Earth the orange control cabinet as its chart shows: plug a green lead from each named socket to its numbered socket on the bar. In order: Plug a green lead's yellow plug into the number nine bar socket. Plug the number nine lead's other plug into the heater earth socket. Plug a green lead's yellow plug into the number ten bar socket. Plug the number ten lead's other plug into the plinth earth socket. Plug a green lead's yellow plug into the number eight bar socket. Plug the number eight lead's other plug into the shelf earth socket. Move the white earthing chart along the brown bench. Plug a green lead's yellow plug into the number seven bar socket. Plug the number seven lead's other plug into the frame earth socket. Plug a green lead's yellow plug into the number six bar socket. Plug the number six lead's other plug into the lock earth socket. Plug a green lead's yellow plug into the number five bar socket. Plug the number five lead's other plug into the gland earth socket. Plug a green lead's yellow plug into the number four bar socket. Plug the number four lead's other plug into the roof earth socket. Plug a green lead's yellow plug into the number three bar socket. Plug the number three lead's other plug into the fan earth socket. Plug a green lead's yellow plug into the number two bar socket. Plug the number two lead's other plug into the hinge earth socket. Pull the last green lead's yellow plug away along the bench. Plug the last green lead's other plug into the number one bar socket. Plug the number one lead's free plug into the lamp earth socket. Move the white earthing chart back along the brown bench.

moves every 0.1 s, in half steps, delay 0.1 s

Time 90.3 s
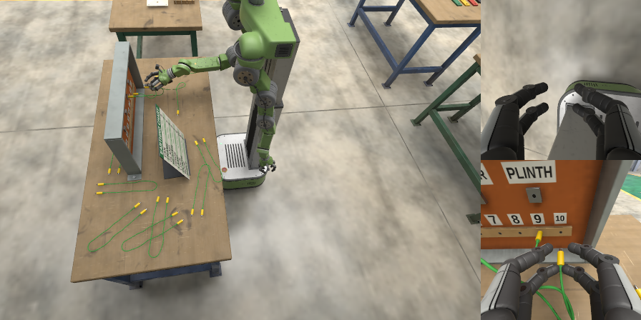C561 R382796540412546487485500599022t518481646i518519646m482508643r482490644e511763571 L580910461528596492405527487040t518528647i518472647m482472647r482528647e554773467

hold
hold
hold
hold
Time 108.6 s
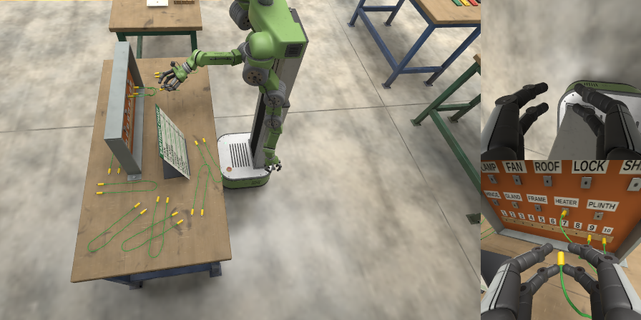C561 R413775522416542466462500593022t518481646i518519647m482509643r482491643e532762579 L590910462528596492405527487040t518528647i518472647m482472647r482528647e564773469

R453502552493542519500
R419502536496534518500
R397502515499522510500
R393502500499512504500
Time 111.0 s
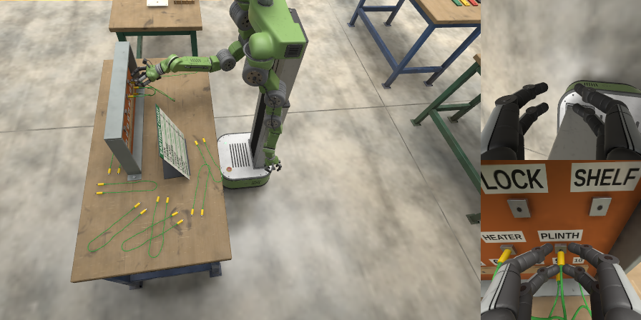C561 R372775527410541488487500599022t518481646i518519647m482509643r482491643e499764564 L590910462528596492405527487040t518528647i518472647m482472647r482528647e564773469

R480498499
R478500497
R476500499
R476500499
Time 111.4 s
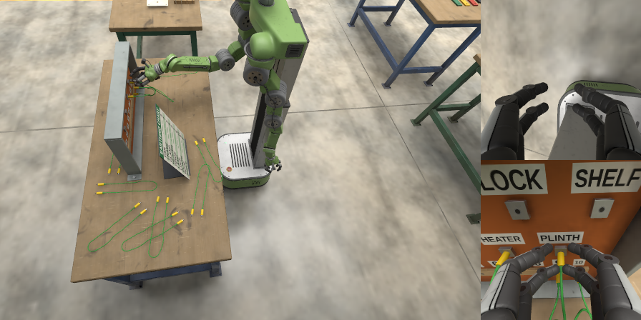C561 R370775527410541488487500599022t518481646i518519647m482509643r482491642e496763563 L590910462528596492405527487040t518528647i518472647m482472647r482528647e564773469

R490504501
R500500502
R506500503
R510502503
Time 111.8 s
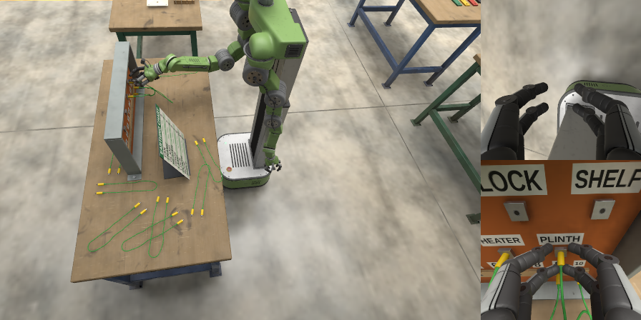C561 R371775527410541488487500599022t518481646i518519647m482509643r482491643e497763563 L590910462528596492405527487040t518528647i518472647m482472647r482528647e564773469

R510500503
hold
R506500501
hold
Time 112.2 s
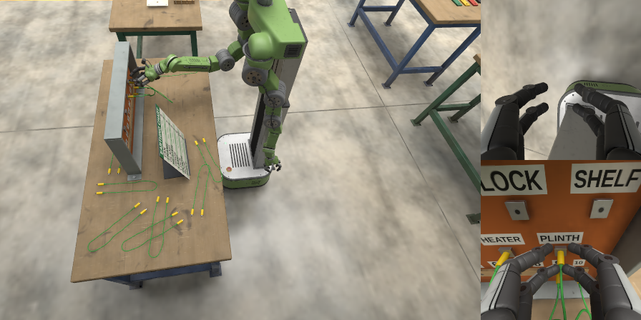C561 R371775527409541488487500599022t518481646i518519647m482509643r482491643e498764564 L590910462528596492405527487040t518528647i518472647m482472647r482528647e564773469

Rt500498500i500502500m500514504r500487504
R502502502t500494500i500506500m500521504r500480504
Rm500520503r500479503
R504498501m500508501r500492501
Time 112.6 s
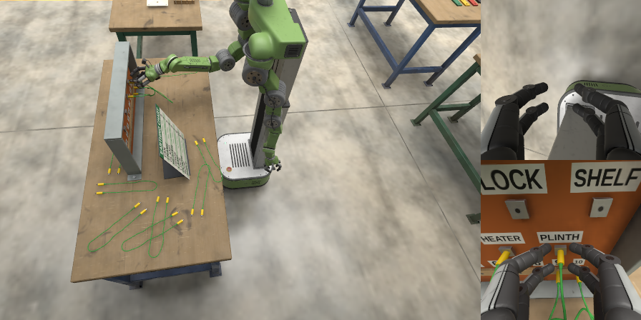C561 R372775527409541488487500599031t518476646i518523647m482526647r482474647e498764564 L590910462528596492405527487040t518528647i518472647m482472647r482528647e564773469

R512496502m500500499r500500499
R526494505m500497500r500503500
R539490507m500498500
R548488506
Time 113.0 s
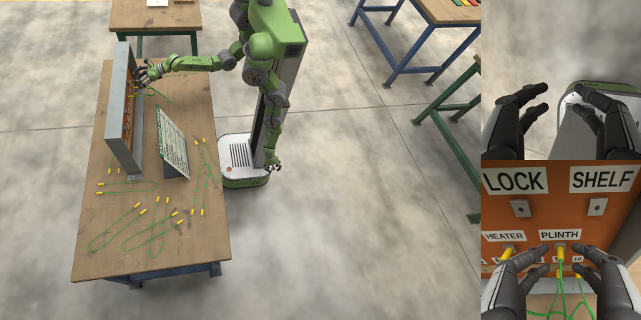C561 R377774528409541488487500599034t518475646i518525647m482526647r482474647e503764565 L590910462528596492405527487040t518528647i518472647m482472647r482528647e564773469

R550486506r500501500
R539488507
R526494505
R512496502
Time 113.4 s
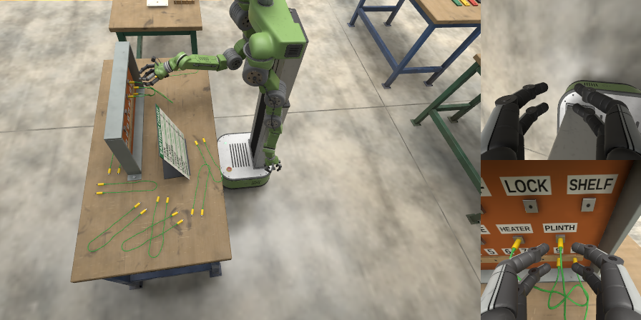C561 R385772529409541488487500599034t518475646i518525647m482525647r482475647e509764568 L590910462528596492405527487040t518528647i518472647m482472647r482528647e564773469

R504500501
hold
hold
hold
B499501499
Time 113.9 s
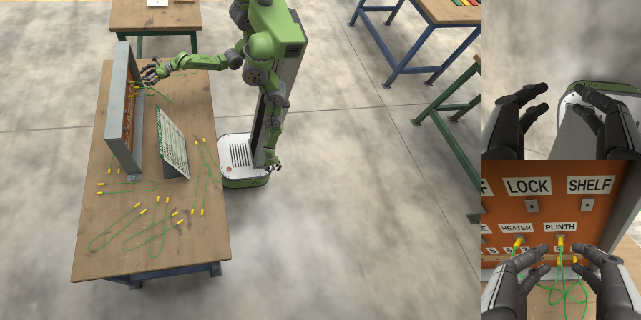C561 R386772529409541488487500599034t518475646i518525647m482525647r482475647e510764568 L590910462528596492405527487040t518528647i518472647m482472647r482528647e564773469

B497507494
B493519484
R502498496500500500500 B489532473
B486543464
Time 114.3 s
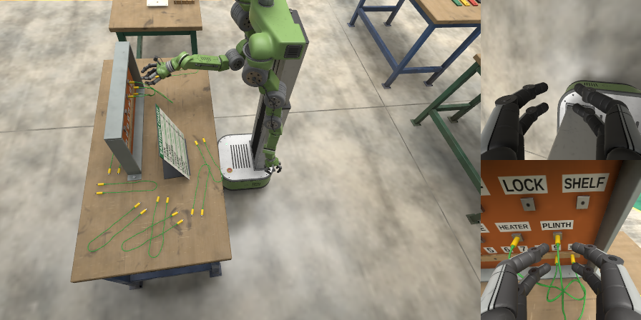C561 R389772531409541492491500600034t518475646i518525647m482525647r482475647e515764563 L590909454528595490404527491040t518528647i518472647m482472647r482528647e565773461

B484552457
B482556454
B482555454
B484550457
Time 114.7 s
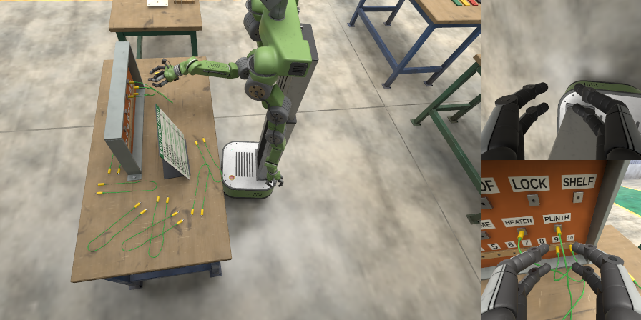C561 R401771527409541504504499600034t518475646i518525647m482525647r482475647e530764544 L591910426526596488404527504040t518528647i518472647m482472647r482528647e566773437

B486543463
B489532473
B494519484
hold
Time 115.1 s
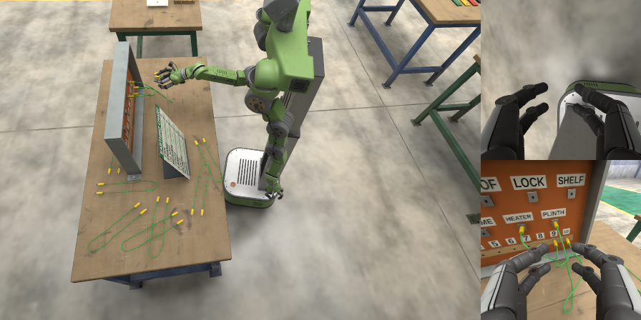C561 R408771525409541512513499599034t518475646i518525647m482525647r482475647e538764532 L588910409525596486405527512040t518528647i518472647m482472647r482528647e564773422

hold
hold
hold
hold
